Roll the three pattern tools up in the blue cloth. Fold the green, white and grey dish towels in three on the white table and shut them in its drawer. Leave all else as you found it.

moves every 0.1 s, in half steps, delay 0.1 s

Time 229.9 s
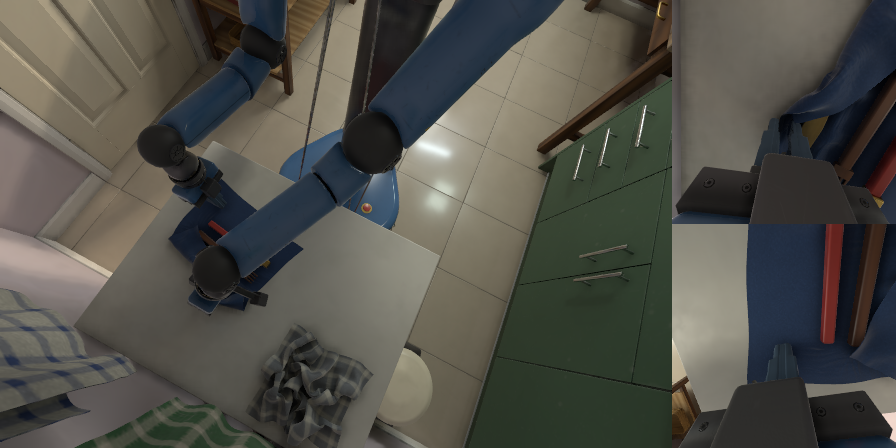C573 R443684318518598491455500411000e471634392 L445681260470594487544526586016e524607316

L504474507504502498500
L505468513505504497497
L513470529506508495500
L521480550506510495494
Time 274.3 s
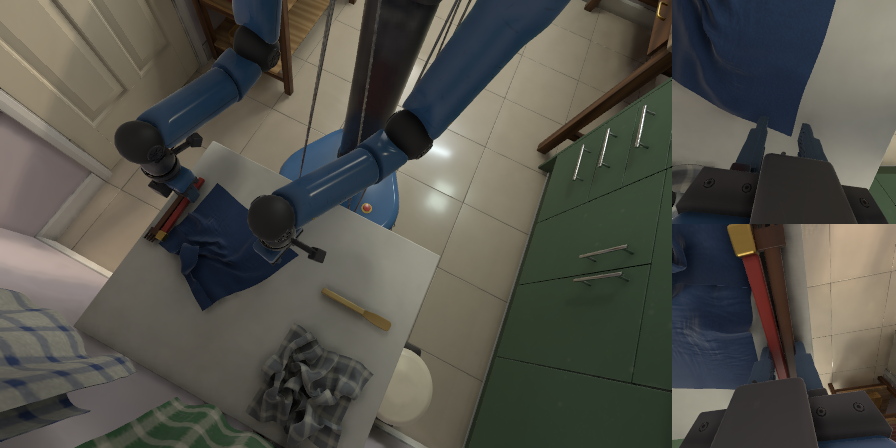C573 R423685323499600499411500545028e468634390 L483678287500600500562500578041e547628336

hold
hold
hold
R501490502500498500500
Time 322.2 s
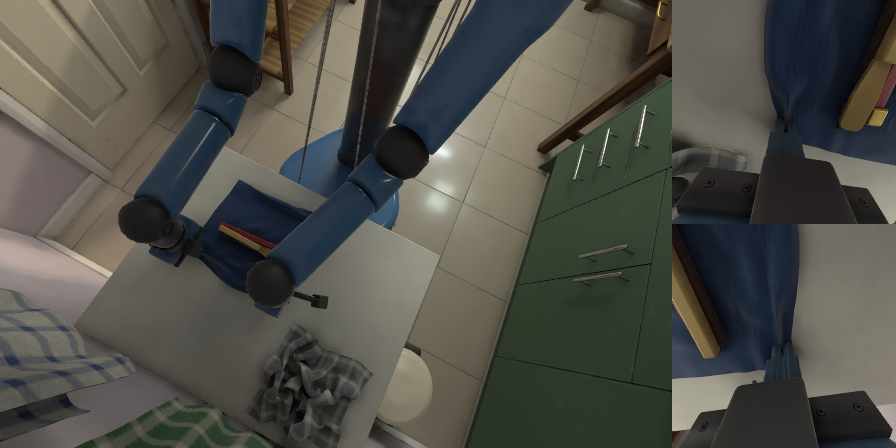C573 R431685288500600499455499411002e462622362 L483685262500600499545501589003e539619320

R505482509495502503500 L505486509496502502500
R505472509493502504500 L505474509493502504500
R506470512493500504500 L506470512491500505500
R507474514491500505500 L507474514491500505500
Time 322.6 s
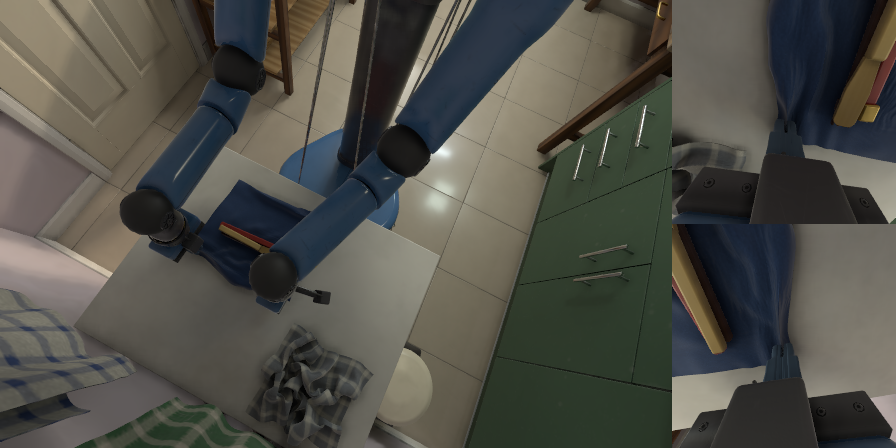C573 R432682289498600497455496411002e463625366 L484683264499600497545503589003e542622323

R508476516489500505500 L507478514489500505500
R509478518489500505500 L510480515489500505500
R510480520488500506500 L511482517488500506500
R508482521488500506500 L510482520488500506500
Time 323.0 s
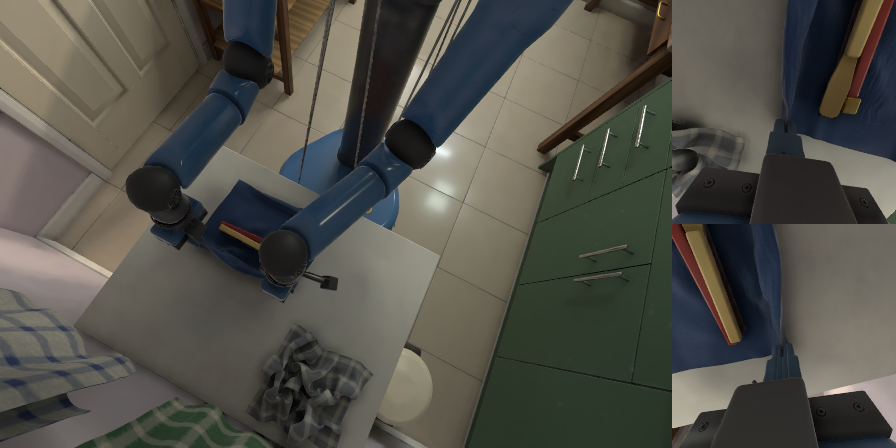C573 R434676293494599488455487412002e467629373 L486677267494599488545513588003e547627330

R509486522488500506500 L511486521488500506500
R512490523488500506500 L511490521488500506500
R513494525488500506500 L512494523488500506500
R513496525488500506500 L512496523488500506500
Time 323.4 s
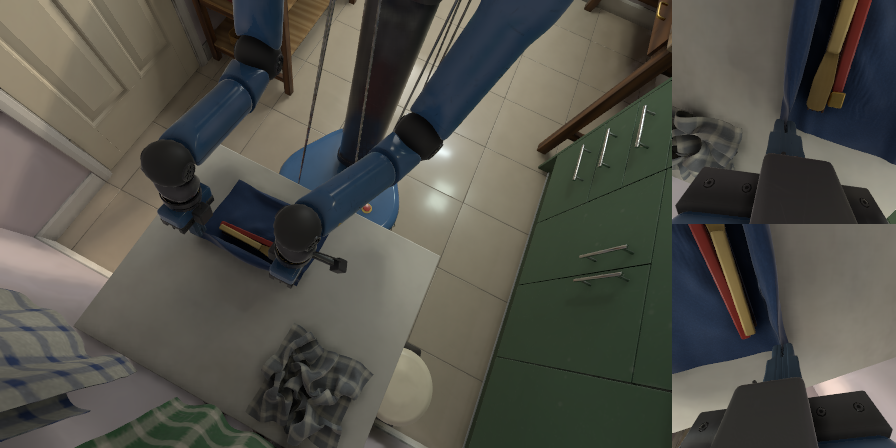C573 R436673297489597479456476414002e471632383 L488673272489597479544524587003e553631337

R513498525488500506500 L512498523488500506500
R513502525488500506500 L512502523488500506500
R512508523486500507500 L511506521488500506500
R512512523486500507500 L512508519486500507500
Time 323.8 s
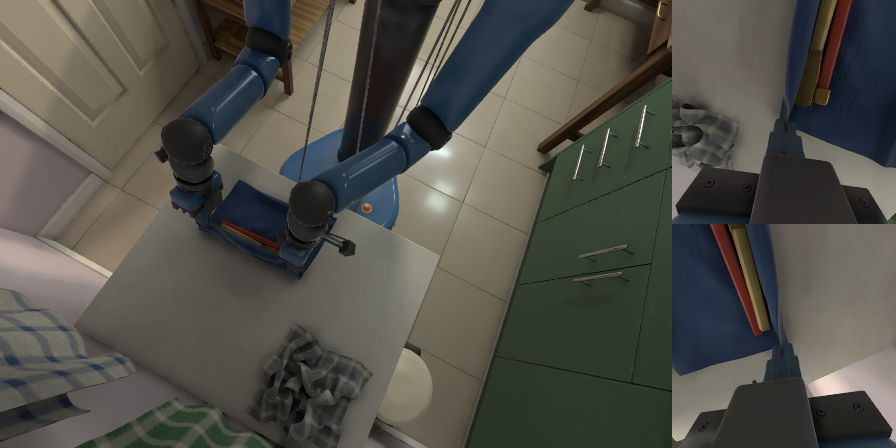C573 R439672302485594470457467416002e475635394 L491673276485594470543533584003e561634345

R511514521486500507500 L510512520486500507500
R510516520486500507500 L510516520486500507500
R509518518488500506500 L509518518488500506500
R508520516489500505500 L508520516489500505500
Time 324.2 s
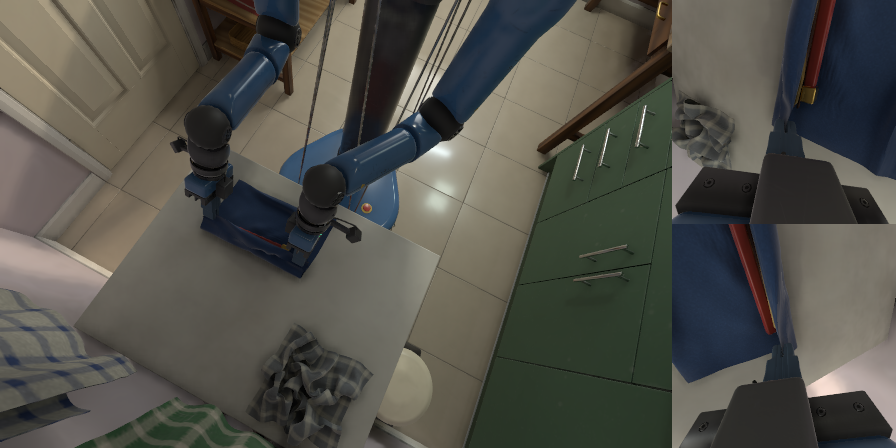C573 R441675308479589459460454421002e480636406 L493676281479589459540546579003e569636352

R506518512491500505500 L506516512491500505500
R505514509493500504500 L505512509495500503500
hold
R501502502
